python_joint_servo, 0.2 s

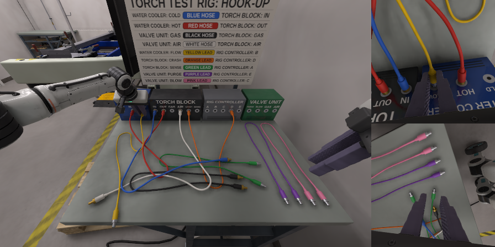R joints 126 88 -104 126 107 -96 -18, 338 -341 182, 11 17 -98, -85 53 0, 27. L joints 90 25 -96 58 77 -62 37, 719 203 76, 47 -1 -89, 3 100 0, 14. Torso joints 367. Base. Head -2 41. Camera 154 -2 485, 76 -2 -65, -3 -100 0
right.servo_j([2.194, 1.539, -1.821, 2.192, 1.870, -1.668, -0.310])
right.gripper.move(0.027)
left.servo_j([1.572, 0.436, -1.676, 1.020, 1.346, -1.079, 0.640])
left.gripper.move(0.014)
torso.move(0.367)
base.move(0.000, 0.000, 0.000)
head.move(-0.027, 0.710)

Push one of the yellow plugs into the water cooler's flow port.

right.servo_j([2.192, 1.536, -1.822, 2.188, 1.870, -1.666, -0.311])
left.servo_j([1.564, 0.410, -1.668, 0.966, 1.354, -1.073, 0.608])
left.gripper.move(0.000)
